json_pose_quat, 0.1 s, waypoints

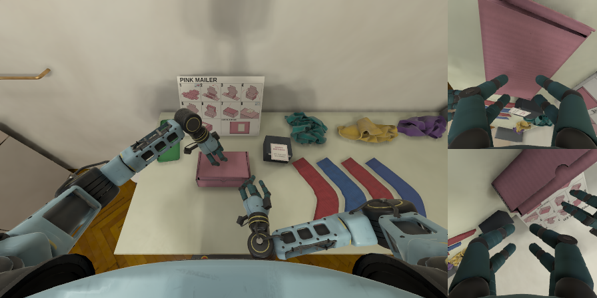R 364 -111 910, 95 -6 -31, 23 79 56, 21, tips 19 -19 131, 19 19 131, -19 19 131, -19 -19 131. L 485 18 913, 0 -42 -91, 95 27 -12, 42, tips 18 28 131, 19 -30 131, -19 -28 131, -19 29 131. Base. Head 0 54. Camera 126 0 1466, 58 0 -81, 0 -100 0
{"right": {"position": [0.364, -0.111, 0.910], "rotation": [0.561, 0.277, 0.762, 0.167], "gripper": 0.021, "thumb": [0.019, -0.019, 0.131], "index": [0.019, 0.019, 0.131], "middle": [-0.019, 0.019, 0.131], "ring": [-0.019, -0.019, 0.131]}, "left": {"position": [0.485, 0.018, 0.913], "rotation": [0.128, 0.577, 0.788, -0.171], "gripper": 0.042, "thumb": [0.018, 0.028, 0.131], "index": [0.019, -0.030, 0.131], "middle": [-0.019, -0.028, 0.131], "ring": [-0.019, 0.029, 0.131]}, "base": [0.000, 0.000, 0.000], "head": [-0.002, 0.950]}

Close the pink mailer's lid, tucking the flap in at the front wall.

{"right": {"position": [0.368, -0.137, 0.911], "rotation": [0.550, 0.333, 0.740, 0.199], "gripper": 0.020, "index": [0.019, 0.018, 0.131], "middle": [-0.019, 0.018, 0.131], "ring": [-0.019, -0.018, 0.131]}, "left": {"position": [0.472, 0.014, 0.913], "rotation": [0.089, 0.616, 0.772, -0.129], "gripper": 0.036, "thumb": [0.018, 0.024, 0.131], "index": [0.019, -0.026, 0.131], "middle": [-0.019, -0.025, 0.131], "ring": [-0.019, 0.025, 0.131]}, "base": [0.001, 0.000, 0.000]}
